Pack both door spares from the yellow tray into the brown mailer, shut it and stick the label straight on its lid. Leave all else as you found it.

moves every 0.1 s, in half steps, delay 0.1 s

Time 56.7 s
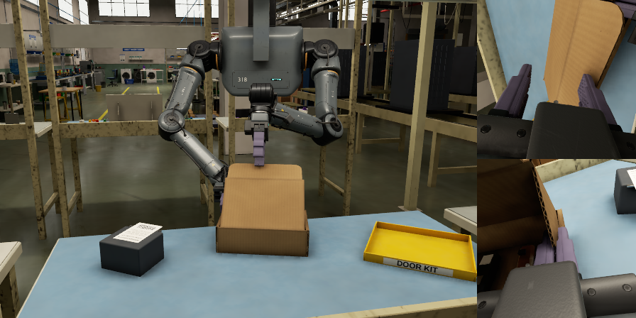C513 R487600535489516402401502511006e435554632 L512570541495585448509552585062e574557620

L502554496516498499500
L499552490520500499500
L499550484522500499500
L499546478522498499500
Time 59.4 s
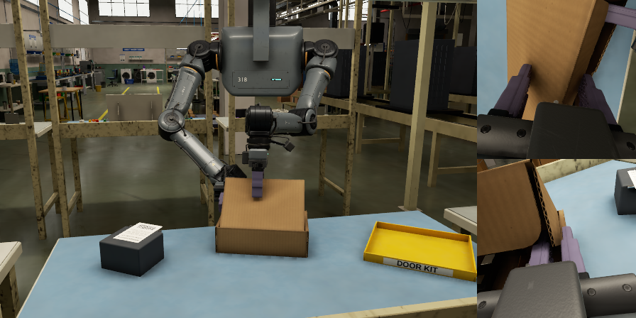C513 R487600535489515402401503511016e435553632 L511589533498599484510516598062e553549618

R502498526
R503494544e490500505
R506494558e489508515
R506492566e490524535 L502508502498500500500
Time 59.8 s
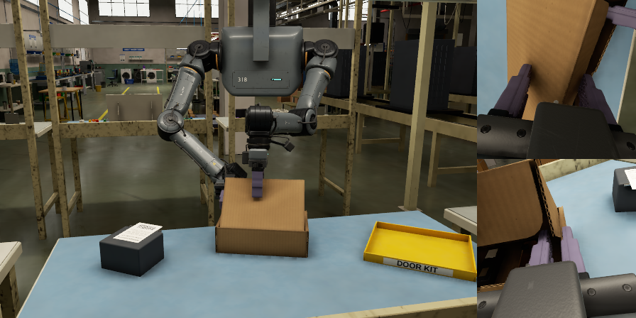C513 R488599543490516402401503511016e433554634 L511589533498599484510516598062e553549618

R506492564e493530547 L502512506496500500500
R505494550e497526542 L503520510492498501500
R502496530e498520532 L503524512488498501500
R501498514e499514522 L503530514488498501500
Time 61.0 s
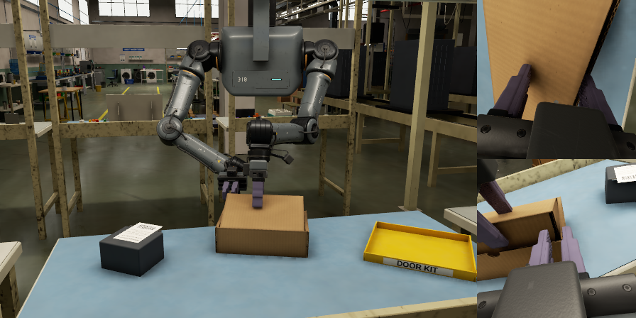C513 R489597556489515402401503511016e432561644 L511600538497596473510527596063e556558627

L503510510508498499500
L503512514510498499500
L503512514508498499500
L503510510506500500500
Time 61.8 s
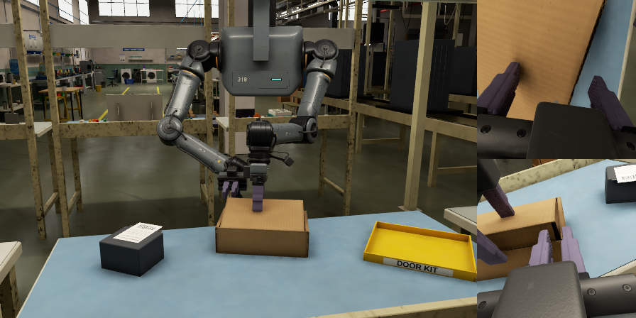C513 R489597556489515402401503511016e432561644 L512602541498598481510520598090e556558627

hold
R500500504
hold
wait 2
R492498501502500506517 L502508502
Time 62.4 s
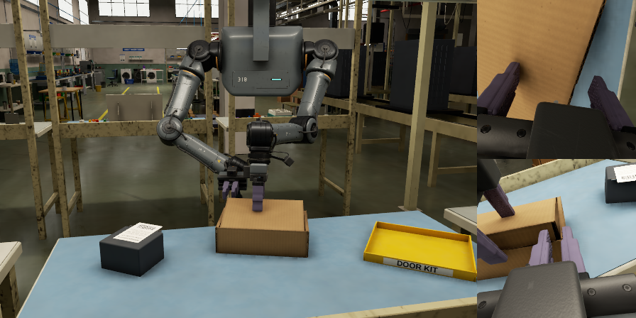C513 R489597556489515402401503511016e432561644 L512602541498598481510520598090e556558627

R482496501505500514500e485500509 L502512502
R464492500508500528500e471502522 L504516500504500500500e490494497
R448488497511498539500e462498531 L508520497506500500500
R435488488515498549500e458496533 L506520496
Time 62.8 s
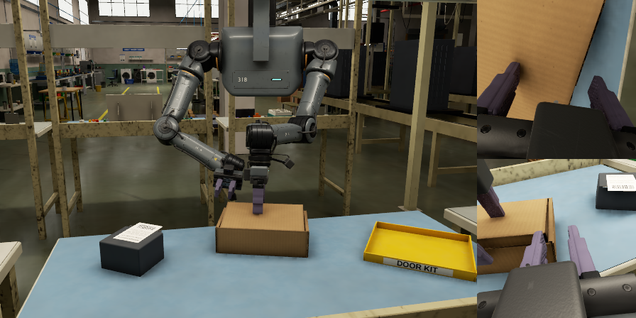C513 R482595556486519403402482510033e426561649 L512605541498598483511517598090e554557627

R428490479518496557500e462494529 L506516498504498498500
R430492465518496559500e462484507
R431496452520496559500e467472482 L506498498
R434500442522494559500e472466470 L508482495498500500500
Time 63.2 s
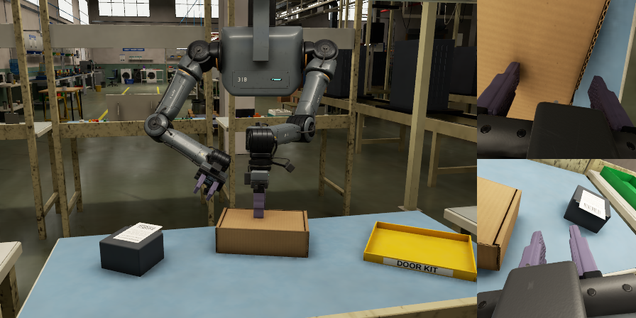C513 R464594547478526406423436500033e418557650 L513606540499599484510516598090e554556626

R438504440522494559500e476464468 L511466491492500501493
R438506436524494557500 L524454474482500503500
R437508434524492557500 L539446453474500504500
R440508436524492555500 L556446434470500502493
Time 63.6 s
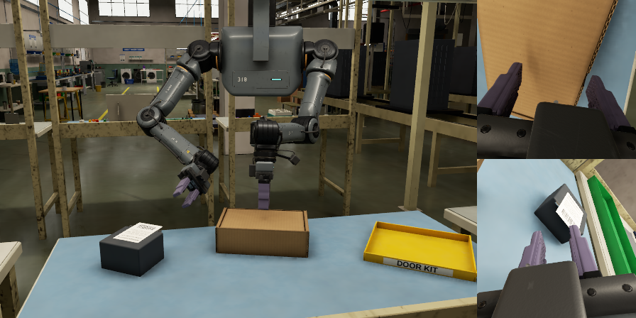C513 R452595534471530409454412485033e414550643 L519597534497596472510528595083e559558626

R442508442523492551500 L563448424470500502500
R455506455521494539500 L563454426478500503493
R466502468516496527500 L556462436488500501500
R483500483509496515500 L539474457496500500493
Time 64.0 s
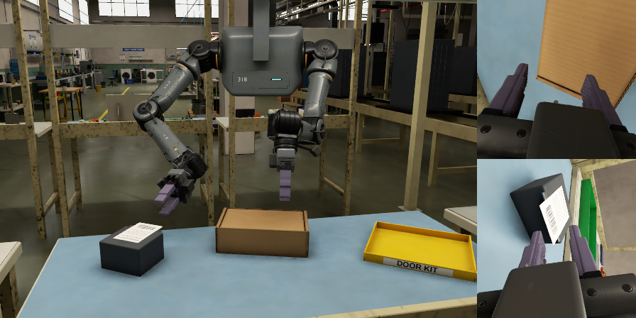C513 R441596523465534413486406469033e413545637 L533586517495590456510544589064e562557623

R494500494502498506500 L522484474
R498502500 L509494491500500500493
hold
L500500500500498500493
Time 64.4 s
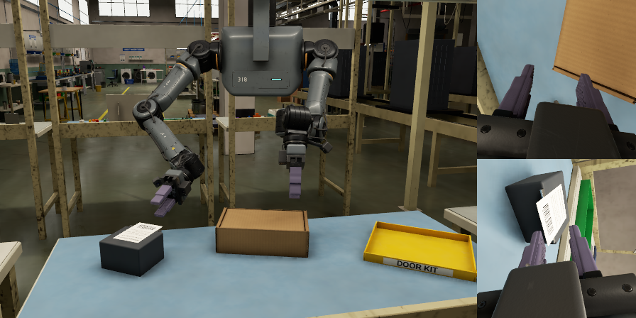C513 R440596523465534413487406469033e413545637 L535584515495590457510544589056e563556621

hold
L500500500500500500493
hold
L500500500500500500493
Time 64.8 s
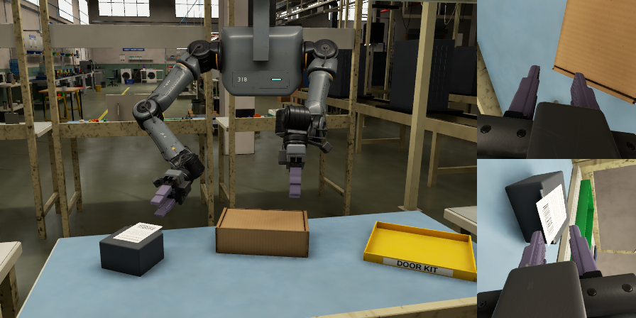C513 R440596523465534413487406469033e413545637 L535584515495590457509544589036e563555621

L500500500
L500500500500500500493
hold
L500500500500500500493
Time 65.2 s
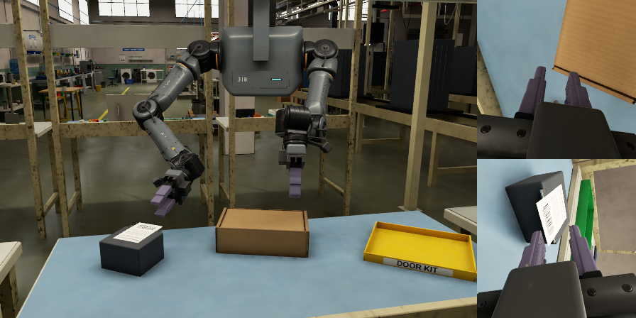C513 R440596523465534413487406469033e413545637 L535584515495590457509544589022e563555621

hold
L500500500500500500493
hold
L500500500500500500495
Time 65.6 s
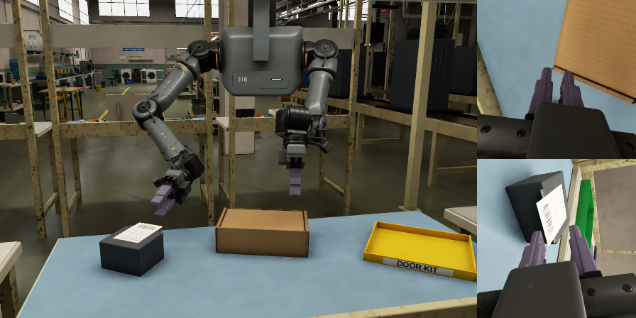C513 R440596523465534413487406469033e413545637 L535584515495590457509544589009e563555621

hold
L500500500500500500497
hold
R500500500500500500495 L500500500500500500497
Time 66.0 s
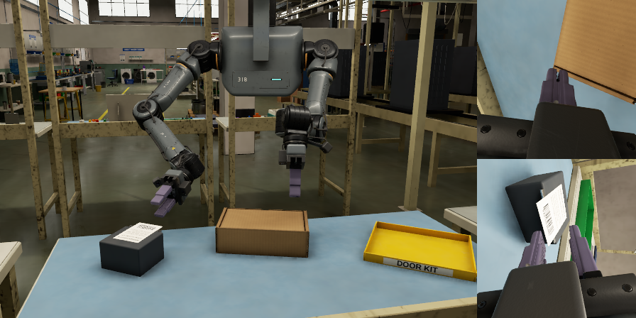C513 R440596523465534413487406469033e413545637 L535584515495590456509544589000e563555621

R498504498
R498508494
R495516486
R491522479
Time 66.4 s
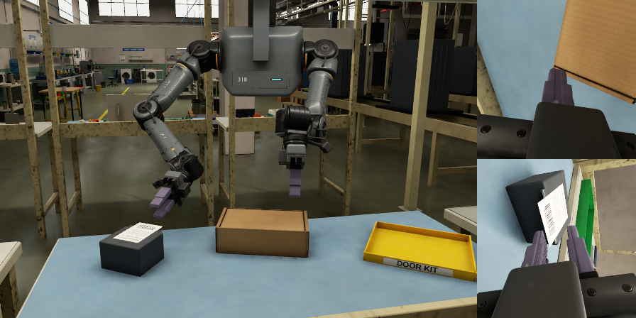C513 R439599521465534413487406469028e414545636 L535584515495590456509544589000e563555621

R486526473
R488526471
R488520471
R490512475500502500500
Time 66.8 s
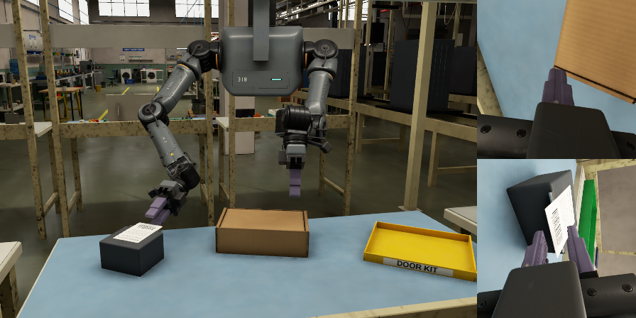C513 R437604515465534412487406469028e419547634 L535584515495590456509544589000e563555621

R491508483
R497504490
R498502496
hold
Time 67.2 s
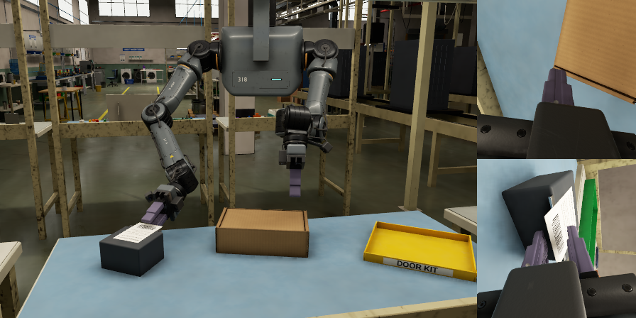C513 R435605512465534413487406469028e422547632 L535584515495590456509544589000e563555621

R500502500
R500502500500500500472
hold
hold
hold
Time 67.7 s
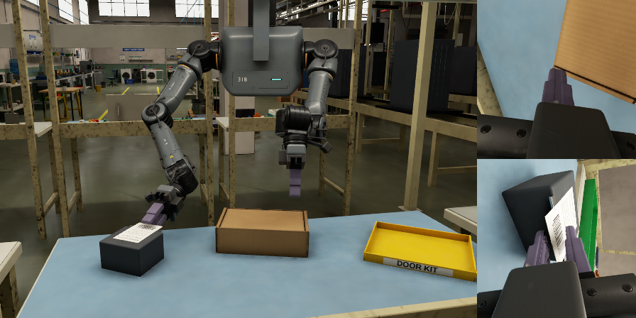C513 R435605512465534413487406469006e422547632 L535584515495590456509544589000e563555621

hold
hold
hold
hold
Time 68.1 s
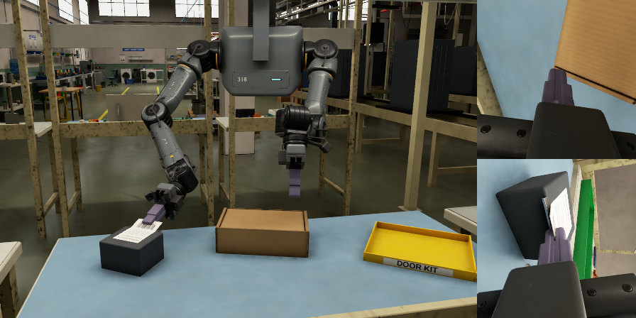C513 R435603512464532412488405471000e422547632 L535584515495590456509544589000e563555621

R500510504
R500504504
R500492504
R502478502e478484501
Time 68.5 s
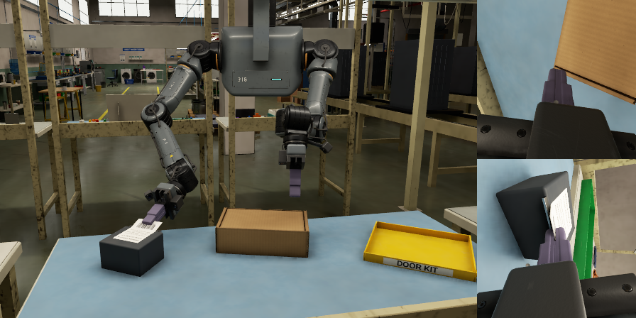C513 R435601512464533413487406469000e421547632 L535584515495590456509544589000e563556621

R502462504
R504450502502498500500
R514450503
R533456508500496500500
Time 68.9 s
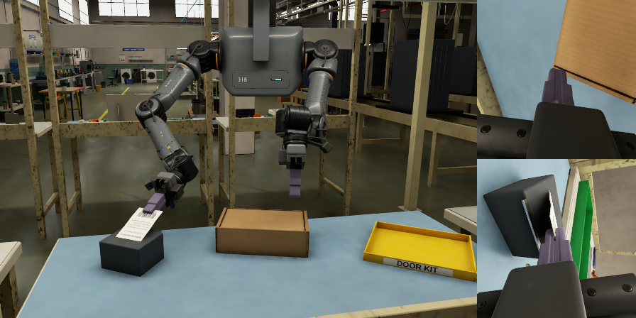C513 R438591513465534413488406468000e415543633 L535584515495590456509544589000e563556621

R559468514500494500500
R579478517502494500500
R592488520502492500500
R596494522500490500500
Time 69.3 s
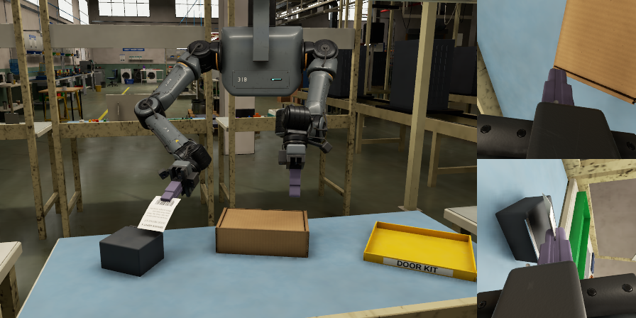C513 R453587516470535411489406467000e417543631 L535584515495590456509544589000e563555621

R598500524500490500500e531502480
R598500526500490500500e535502478
R598500524500490500500e539504479
R598502524500490500500
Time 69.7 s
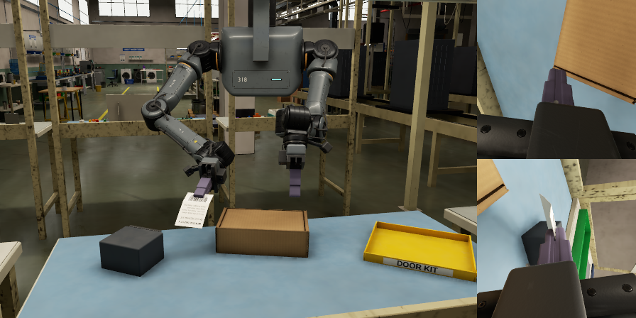C513 R475587522477535409492406466000e425544626 L535584515495590456509544589000e563556621

R598502524500490500500
R598502524500490500500
R598500524498490500500
R598500524498490500500
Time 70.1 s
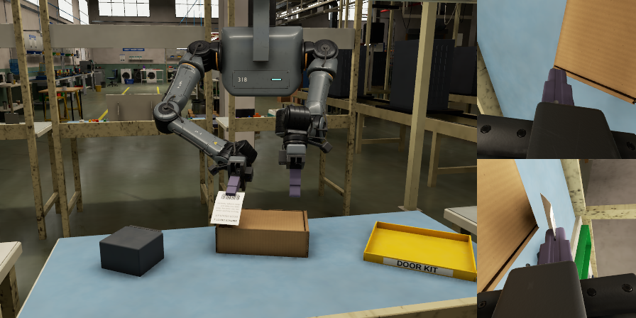C513 R500587528485534407495406466000e437545622 L535584515495590456509544589000e563556621

R588500522500492500500
R573500519500492500500
R551500513
R530500506500498500500
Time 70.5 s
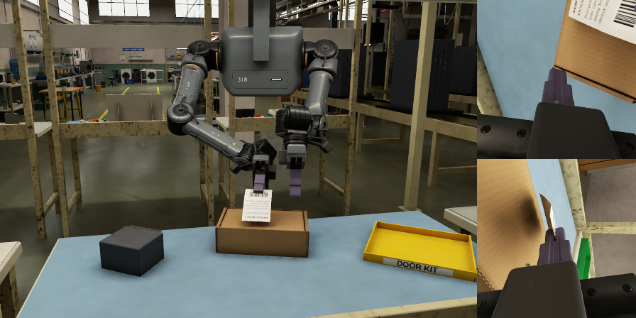C513 R514587531489534407496406466000e447546620 L535584515495590456509544589000e563556621

R514500503
hold
hold
R498500500
hold
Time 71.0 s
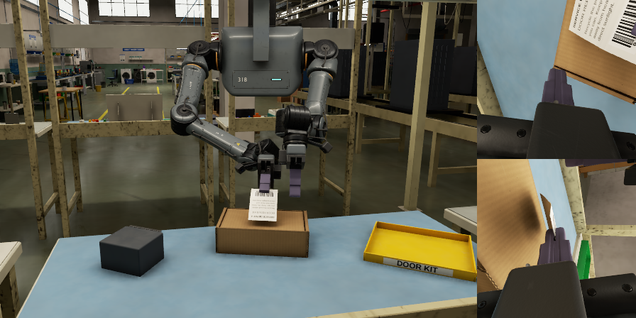C513 R515587532490534407496406466000e448546620 L535584515495590456509544589000e563556621

hold
R498500498
hold
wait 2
R500502500 L494504500
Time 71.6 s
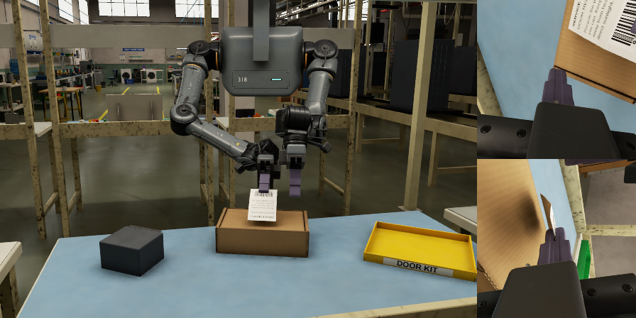C513 R515587532490534407496406466000e448546620 L535584515495590456509544589000e563556621

R500506502 L484510501
R500514502 L468516502
R500520504 L456522501
R500524506e504502502 L446528500e464486500
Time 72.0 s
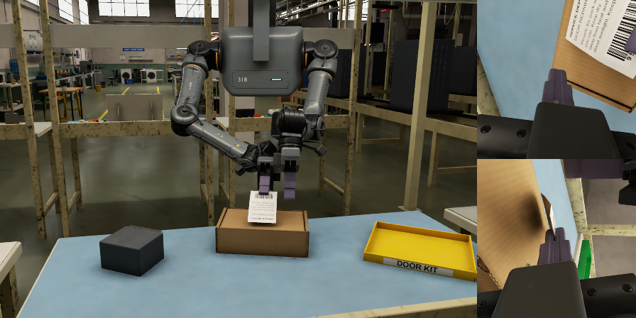C513 R515591532490534407496406466000e449547621 L527589515495590457509544590000e559555621

R500526506 L440532498e458482499
R501526508 L442536496
R503526512 L452538495
R503522512 L468538496
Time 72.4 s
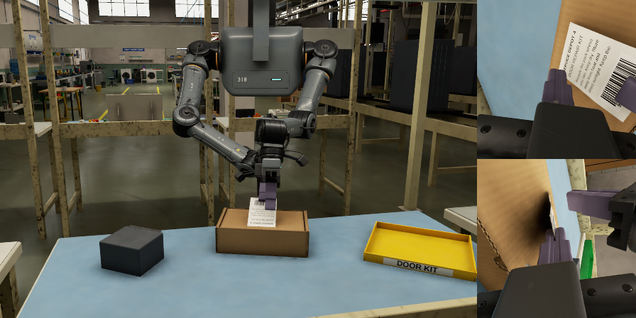C513 R515596534490534407497406466000e450549622 L516596515495590457509544590000e551550620

R501518510 L480534495e496494496
R500512506 L490528497
R502506504 L498522498500502500500
L498514500
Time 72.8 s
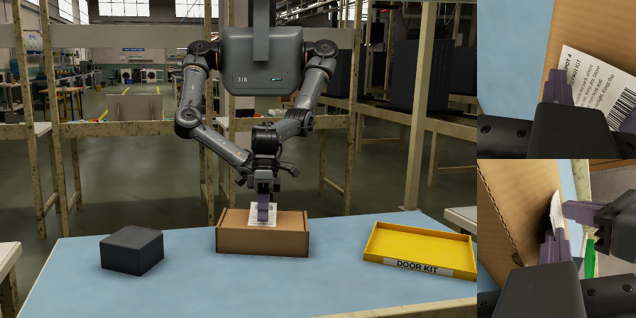C513 R516599536490534407496406466000e451550623 L513602514495590457510544589000e550549620

R498502500500500500516 L500508500
L500504500
R500500500
hold
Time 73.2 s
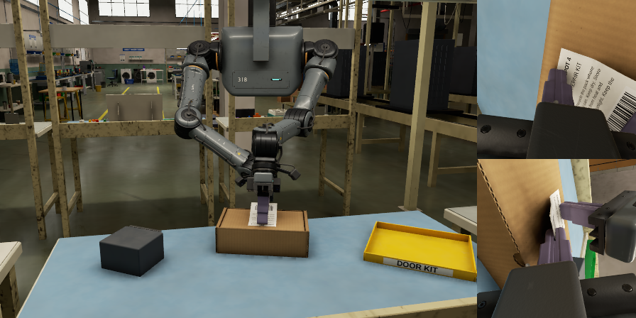C513 R516599535490534407496406466000e451550623 L513603514495590457510544589000e550549620

hold
hold
hold
hold
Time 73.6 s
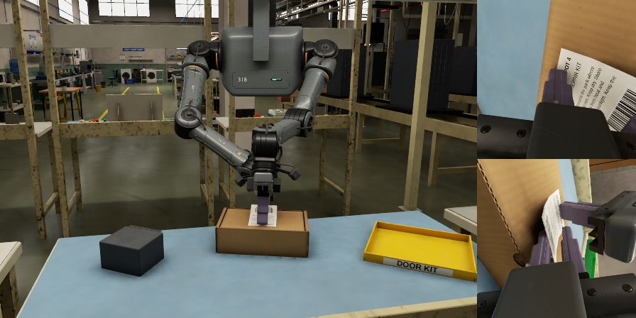C513 R516599536490534407496406466016e451550623 L513603514495590457510544589000e550549620

R501498510
R502496524
R505492546
R508490564
